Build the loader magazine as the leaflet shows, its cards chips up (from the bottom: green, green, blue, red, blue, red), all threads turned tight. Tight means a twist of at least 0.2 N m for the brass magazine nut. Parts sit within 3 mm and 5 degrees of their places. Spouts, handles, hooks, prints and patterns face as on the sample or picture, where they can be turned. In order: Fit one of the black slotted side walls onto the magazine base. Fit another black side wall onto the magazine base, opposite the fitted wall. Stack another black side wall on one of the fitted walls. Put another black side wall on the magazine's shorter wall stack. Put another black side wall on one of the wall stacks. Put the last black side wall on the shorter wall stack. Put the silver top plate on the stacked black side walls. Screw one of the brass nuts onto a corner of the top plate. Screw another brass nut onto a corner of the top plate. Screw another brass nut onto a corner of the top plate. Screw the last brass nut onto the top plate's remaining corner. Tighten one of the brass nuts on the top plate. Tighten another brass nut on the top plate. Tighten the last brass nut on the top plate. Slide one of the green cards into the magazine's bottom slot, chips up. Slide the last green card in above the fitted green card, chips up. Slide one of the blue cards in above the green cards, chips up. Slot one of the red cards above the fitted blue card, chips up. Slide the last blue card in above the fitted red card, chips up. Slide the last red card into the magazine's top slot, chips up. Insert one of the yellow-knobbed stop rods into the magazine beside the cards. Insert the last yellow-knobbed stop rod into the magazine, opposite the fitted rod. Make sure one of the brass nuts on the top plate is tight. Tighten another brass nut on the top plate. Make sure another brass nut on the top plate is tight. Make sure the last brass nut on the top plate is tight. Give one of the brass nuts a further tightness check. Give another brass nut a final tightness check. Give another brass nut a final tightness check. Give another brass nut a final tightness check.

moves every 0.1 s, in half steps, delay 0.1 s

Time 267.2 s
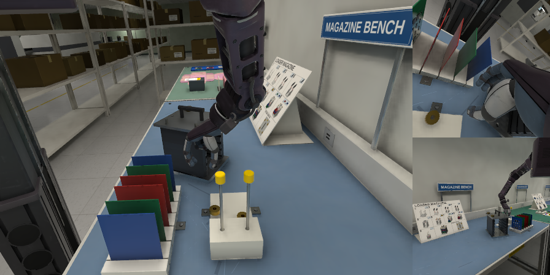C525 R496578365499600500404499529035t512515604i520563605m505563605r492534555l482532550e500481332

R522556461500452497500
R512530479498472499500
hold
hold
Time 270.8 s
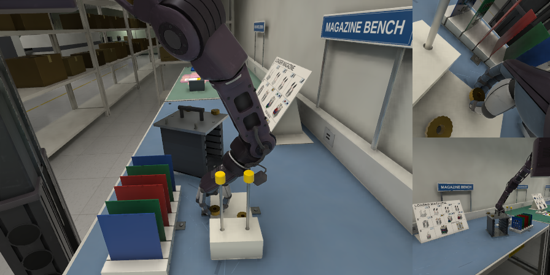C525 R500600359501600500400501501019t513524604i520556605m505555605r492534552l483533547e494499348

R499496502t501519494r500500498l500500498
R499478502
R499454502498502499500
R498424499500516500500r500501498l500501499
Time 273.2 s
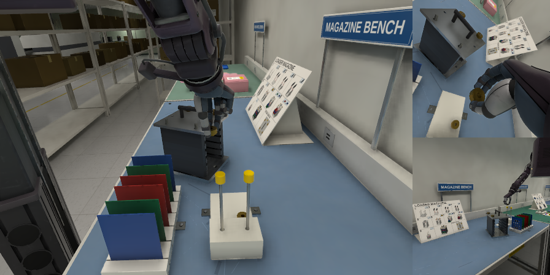C525 R500546359501600499538500592019t512524604i520555605m505555605r492536547l482535543e473455294

R500476503500534500500
R499476502500534500500e481496489
R499474502500538500500e481496492
R500478503500532500500e485496493
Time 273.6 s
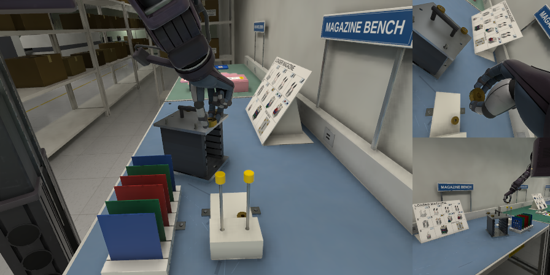C525 R500542359501600499558500581019t512524604i520555605m505555605r492536547l482535543e469455292

Re491498495
hold
hold
R499500502500500500500
R498500506500498500500
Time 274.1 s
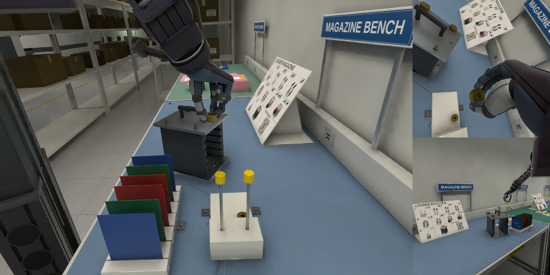C525 R500540359501600499565500576019t512524604i520555605m505555605r492536547l482535543e468454292

R492504522500490500500
R487510547500478500500
R481518575500464500500
R476524597500452500500e584526558
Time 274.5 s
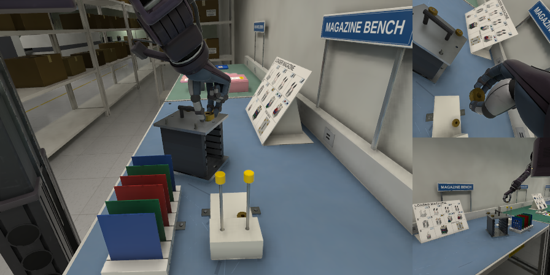C525 R498542366501600500555500584019t512524604i520555605m505555605r492536547l482535543e476456296

R471528612499444502500e590540573
R468528619499440502500e589542583
R469524615502442501500e588532595
R473524603501448498500
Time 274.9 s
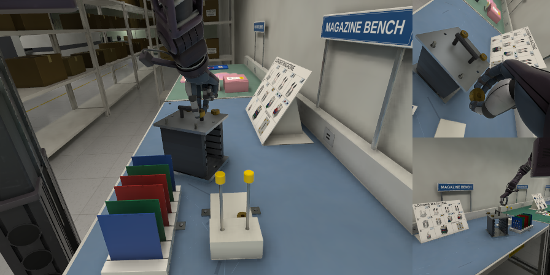C525 R492547387500600499520501598019t512524604i520555605m505555605r492536547l482535543e493463311

R481524573500464500500
R487524544500478500500
R493516518
hold
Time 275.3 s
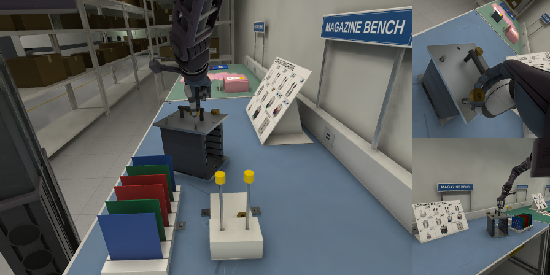C525 R490551397500600500502500600019t512524604i520555605m505555605r492536547l482535543e501466323

Rt500519494m500491497
hold
R499500502
R499508502
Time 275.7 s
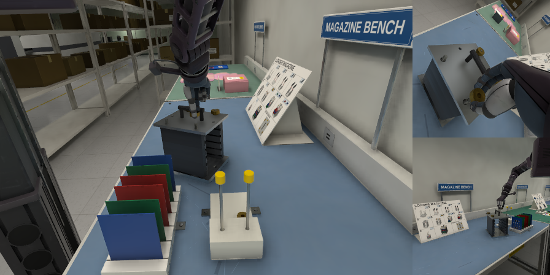C525 R490551397500600500503500600019t510524604i520555605m505556605r492536547l482535543e501466323

R500520500
R500526500
R500524500t504519493i498490497m500490496
R500516500
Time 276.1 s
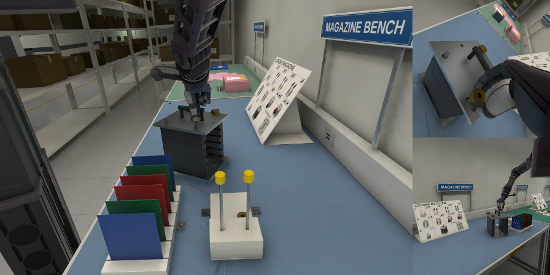C525 R490556397500600500503500600019t510524604i520555605m505556605r492536547l482535543e500469324

hold
R497502500
hold
hold
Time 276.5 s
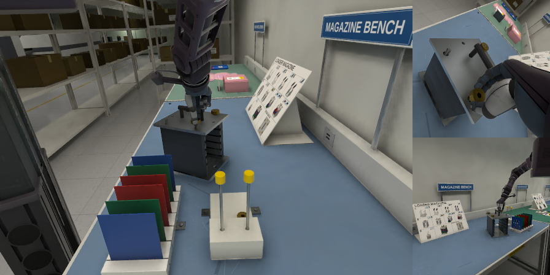C525 R490557397500600500503500600019t512524604i520555605m506556605r492536547l482535543e500470324

R499504502
R499508502
R497512503
R497510503
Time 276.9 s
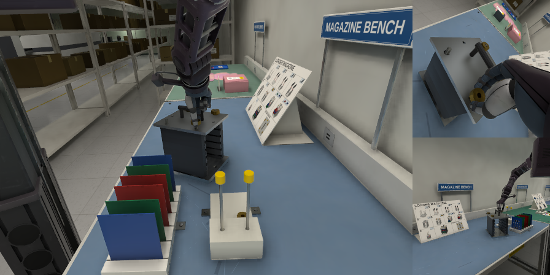C525 R490558397500600500503500600019t512524604i520555605m506556605r492536547l482535543e500471324

hold
R499502502
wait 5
R496500502
hold
hold
hold
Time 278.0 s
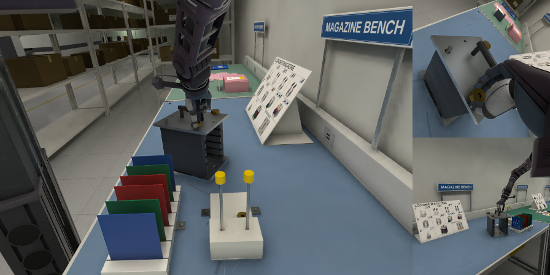C525 R490559397500600500503500600019t512523604i520555605m506556605r492536547l482535543e500472324

R497500503500520500500t503517495i499491497m499491497
R497500503500542500500t503515496m500492498
R496500502500572500500t503515496i499493498m500493498
R497500500500594500500t503514497m500494498e460558482
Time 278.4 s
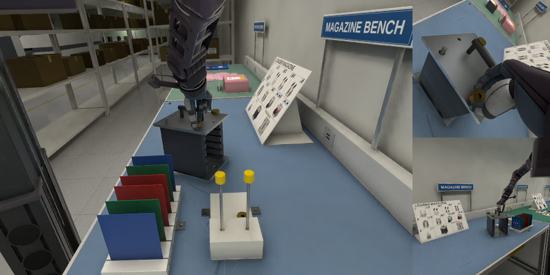C525 R490559397500600500526500597019t511522604i520554605m506555605r492536547l482535543e495477321

R497500500500608500500t503513497i499494499
R497500503500606500500
R497500503501578498500t503512497
R497500500501544498500
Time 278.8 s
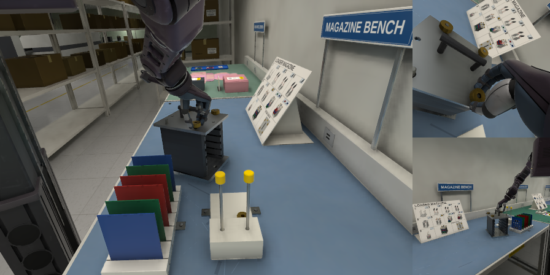C525 R490559397500600500578500563020t511523604i520555605m506556605r492536547l482535543e490489322

R497500500498522499500
R497500500498516499500
R496502502500514500500t503511497m500494498
R496500502500514500500
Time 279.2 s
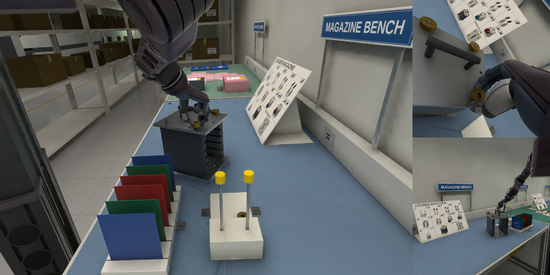C525 R490559397501600500585500552020t512523604i520555605m506556605r492536547l482535543e489491324

R497500503500514500500
R497500503500514500500
R497500503500514500500e502506510
R496500502500514500500
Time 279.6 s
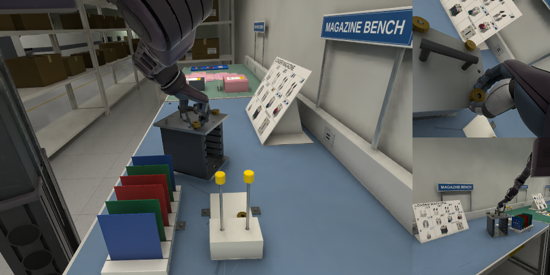C525 R490559397500600500590499544020t512523604i520555605m506556605r492536547l482535543e489493325

R495500506500514500500e480524502
R495500506500514500500e451544487
R491498516502512501500e419566484
R490494528504510501500e378590489
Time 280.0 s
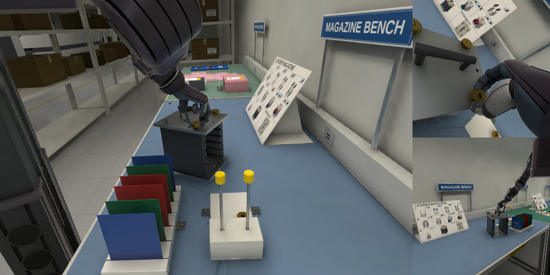C525 R490559398500600500593500536020t510523604i520554605m506556605r492536547l482535543e481500324

R497498513503514500500e331602493
R504500495498526499500t502510498i500498499m499491497e279610520
R505504478495538496500t499505499e267594562
R502506476494538498500e306566585
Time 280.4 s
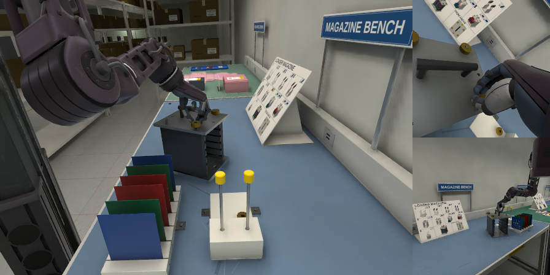C525 R490558400500600502597500523006t516533602i519549603m506554605r492536547l482535543e446520329

R500508479494526498500i500499500e390530559
R500506484e458508522
Rt496502500m499492498e490502502
hold
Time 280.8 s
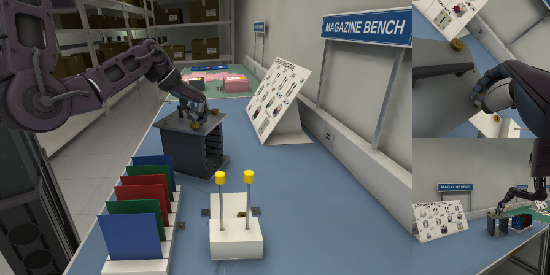C525 R490558399501600500599499512003t519535602i519548603m505554605r492536547l482535543e432524337

R500500497500500500500
hold
Rt494502499i500499500m500492497
hold
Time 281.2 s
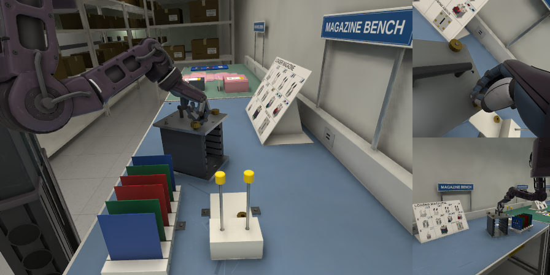C525 R490558399500600501599499512002t520536602i519548604m505555606r492536547l482535543e432524337

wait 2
R498502490t494500500m499492497
R499506486t494493501i500505501m499498498r500499502l500500502e490498497
R499506483497500500500t493485503i501511502m500504499r500498506l501498504e486498498
Rt493482503i501513502m500507500r500498507l501498506e488498498
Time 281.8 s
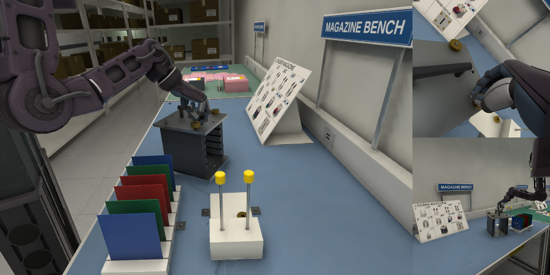C525 R490558399501600501599499512004t520535601i519550604m505555605r492535548l482535544e431524337

Rt490481503m500507500
Rt492488501l500500503
Rt498496500m500501500r500500501
Rt501501500l500500501
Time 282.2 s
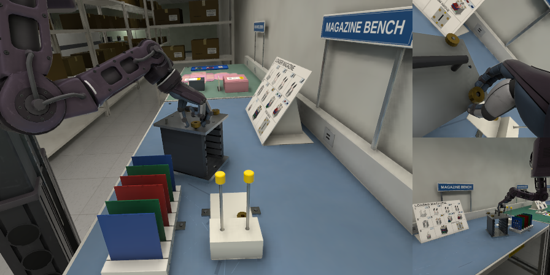C525 R490559396500600500599500512034t511514605i520561606m505562605r492534555l482533549e430524337

R499500504500490500500e500498494
R500500503500470500500e513490472
R500500500500440500500
R502500501500410500500
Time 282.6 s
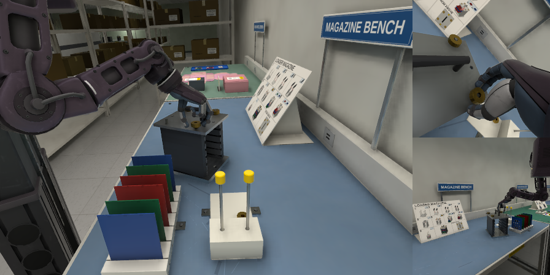C525 R490559397500600500597500523032t512517605i520561606m505562605r492534555l482533550e433522332

R500500503500390500500
R500500503500378500500
R500500503499374502500
R499500502499376502500
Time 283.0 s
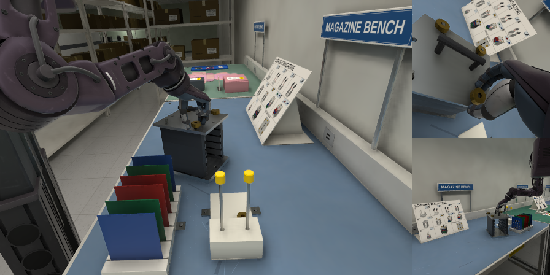C525 R490559397501600500559500581032t513517605i520561606m505562605r492534555l482533550e458508314

R500498500499376502500
R503498500502378501500
R506498500502378501500
R502498501500378503500e563492556
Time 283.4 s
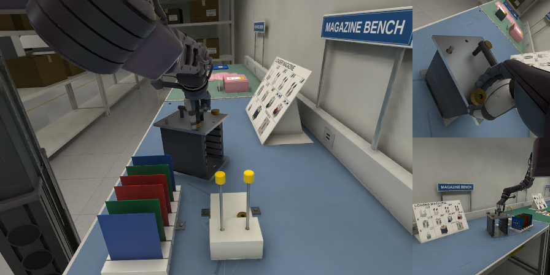C525 R490559397501600499483501599032t513517605i520561606m505562605r492534555l482533550e481493316

R497496503500376503500
R496498505500376503500e554508582
R498498506502374501500e569486592
R499498504500374500500e578464600
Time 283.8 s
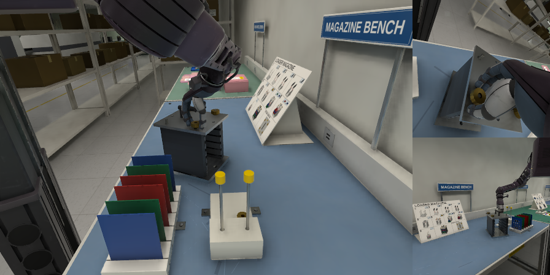C525 R490559397500600500418500557032t513517605i520561606m505562605r492534555l482533550e491494330

R500498503500376500500e576452606
R499498502497374500500e569444613
R499498502497376500500e559438616
R499498502498376499500e548434619
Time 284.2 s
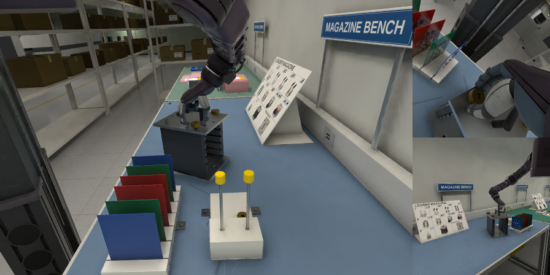C525 R490559397500600501402500480032t513517605i520561606m505562605r492534555l482533550e504484350

R500498500498376499500e537428623
R497498500498378499500e525422626
R497498500498376499500e510420637
R500498500498376499500e497436618
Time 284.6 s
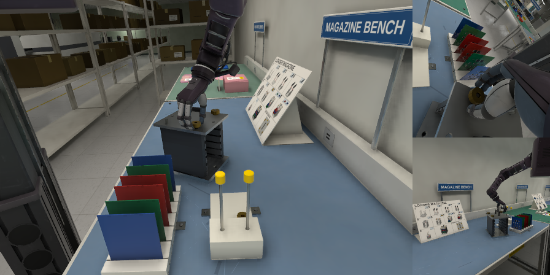C525 R490559397500600501446501416032t513517605i520561606m505562605r492534555l482533550e509470374

R501498498498378499500
R498498499498380499500e484476568
R496498499498388499500
R497500500498408499500
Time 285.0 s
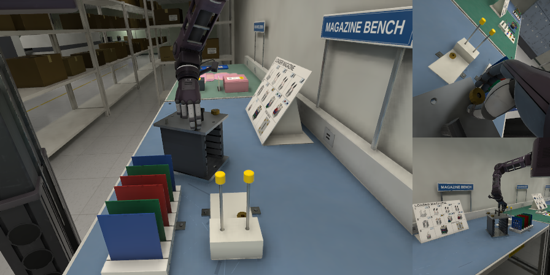C525 R490559397500600500523500403032t513517605i520561606m505562605r492534555l482533550e507464388

R496500502500438500500
R497500503500470500500
hold
hold
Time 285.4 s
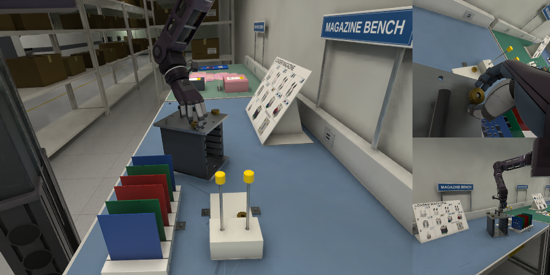C525 R490559397500600500557500418032t513517605i520561606m505562605r492534555l482533550e506463391

hold
Rt500505500i500493500m500495500
R497498500t500506500
Ri500493500m500495500
Rt500505500i500498499m500495500
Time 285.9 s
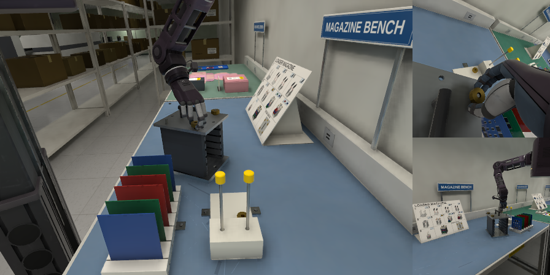C525 R490559397500600500556500417023t513521605i520556606m505558605r492534555l482533550e506463391

Rt500500499m500495500
Rm500497500
Rt500506499i499494499m500498499
Rt501511498i499492499m500497498r500500498l500500498
Rt501515497i499491498m500495497
Rr500500497
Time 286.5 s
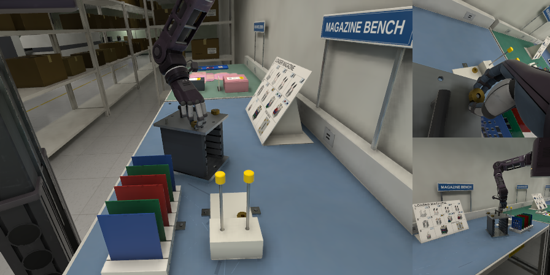C525 R490559397500600500556500417020t512522604i521555606m505555605r492534554l482533549e506463391

R497500500500502500500t502513497l501500498
R497500500500520500500i498492498r500500498
R497500500500544500500r500500498l501500498
R499500502500576500500
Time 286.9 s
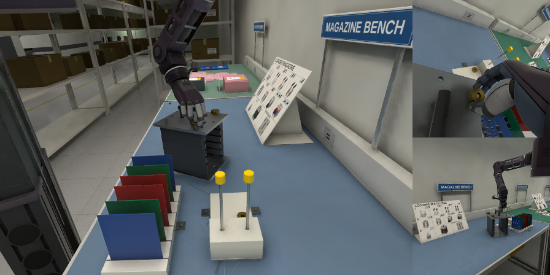C525 R490559397500600500550500414019t512522605i521555606m506555605r492534551l483533547e506464390

R499500502500602500500r500500498l500500498
R497498500500618500500
R497498500500624500500
R497498500500622500500r499501498l500501499e513516432
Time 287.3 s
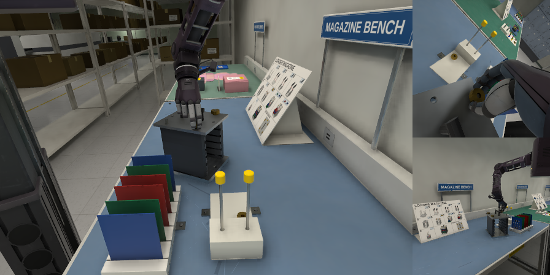C525 R490559397500600500487500401020t512522605i521554606m506555605r492533549l483533545e509467380

R497500500500622500500
R496498502500620500500e508512423
R497498500500622500500
R499498502500620500500t503513496r500501499l500501499
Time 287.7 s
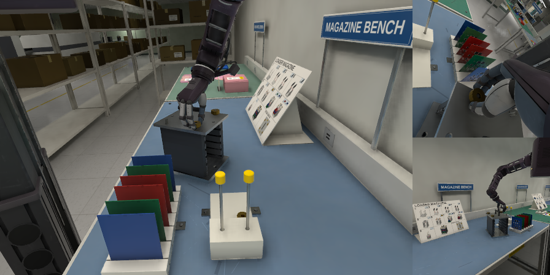C525 R490559397500600499419500441020t512522605i521554606m506555605r492534548l482534544e510469365

R497498500501620498500
R497498500501622498500
R497498500501624498500
R499498502500622500500
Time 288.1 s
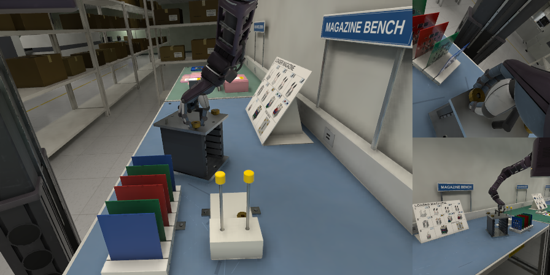C525 R490559397500600499401500516019t512522604i521555606m506555605r492535547l482535543e508471346

R497498500501618498500e478486414
R497498500503594500500
R497496500503564500500
R499498502500542500500e492494475
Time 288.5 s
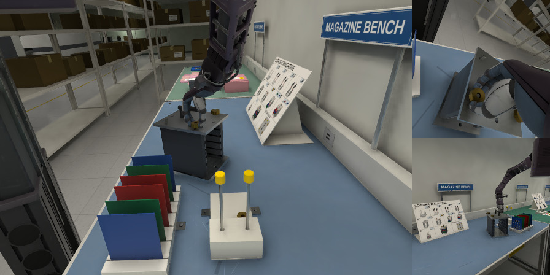C525 R490559397500600500435500576019t512523604i521555606m506556605r492535547l482535543e505469334

R499498502498534499500
R496498502500534497500
R494498500501534498500e506478502
R493498502502536501500e488504477
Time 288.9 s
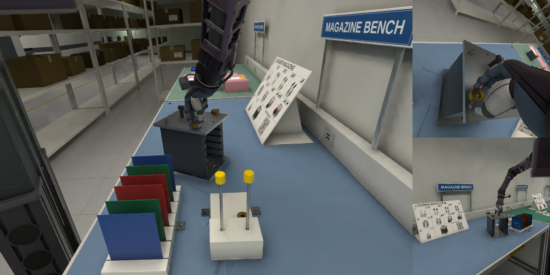C525 R490559397500600499455501590019t513523604i521555606m506556605r492535547l482535543e505466333

R495498503502542501500
R496498502500550500500
R497498500498554499500
R497498500498556499500
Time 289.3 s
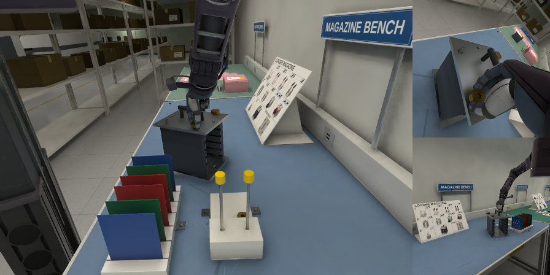C525 R490559397499600500482500598019t512522604i521554606m506555605r492535547l482535543e498475322

R497498500498568499500t504513497r500501500
R497498500498588499500
R497498500498606499500
R497498500501618498500
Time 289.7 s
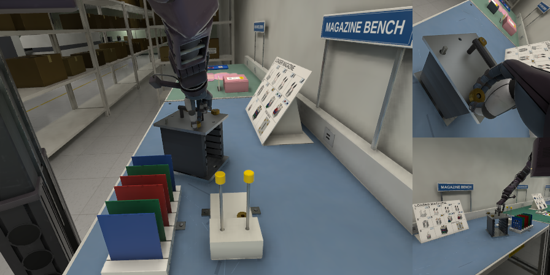C525 R490559397499600499529501596019t512522604i521554606m506555605r492536547l482535543e486486315

R497496500501610498500e450574513
R497496500501584498500
R499498502498560499500
R499498502498546499500
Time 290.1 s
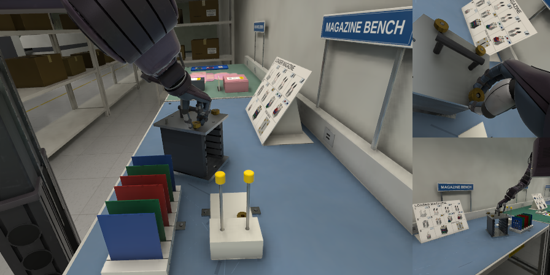C525 R490559397500600500580500560020t513522604i521555606m506555605r492536547l482535543e478498318

R496498502498542499500
R496496507500540500500e455548519
R495492522503534500500e387586525
R497494513503530500500e312608537
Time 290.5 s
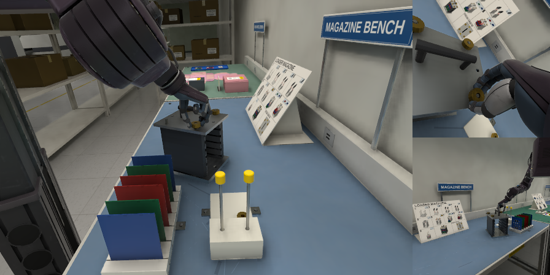C525 R490559397500600500593500536020t513522605i520554606m506555605r492536547l482535543e469508322

R497498497498528499500e300596548
R500506484496528499500t500511497m499494498e339562555
R502506488496526499500t496507498i500498499m499491497e382538560
R502506488497520500500t495505499i499496499e414524553
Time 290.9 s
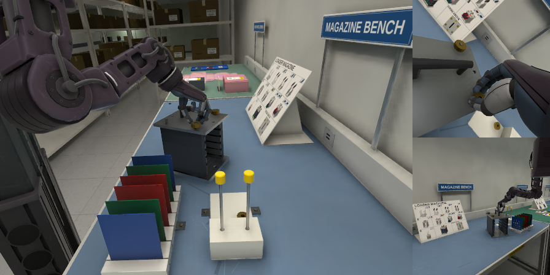C525 R490558399500600501598500519011t518528603i520549605m505557605r492536547l482535543e438522332

R500506487497512500500t494505499e452512532
Rt493506498
hold
Rt492507498m500493498
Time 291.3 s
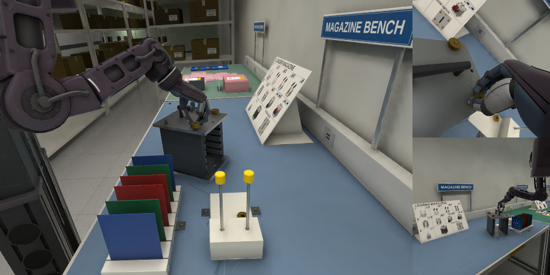C525 R490558398500600501599500511012t518527604i519547604m505555605r492536547l482535543e431524337

hold
R501500498500500500500t491507498i500498499
hold
hold
